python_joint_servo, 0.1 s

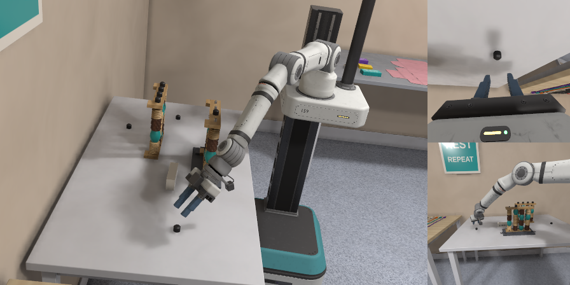R joints 26 80 49 125 -22 -106, 790 -435 81, 40 -54 -74, 80 59 0, 38. Torso joints 602. Base. Camera 1951 -324 916, -89 -3 -46, -10 99 12
arm.servo_j([0.457, 1.391, 0.848, 2.183, -0.384, -1.851])
arm.gripper.move(0.038)
torso.move(0.602)
base.move(0.000, 0.000, 0.000)

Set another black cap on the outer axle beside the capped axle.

arm.servo_j([0.459, 1.460, 0.771, 2.200, -0.387, -1.871])
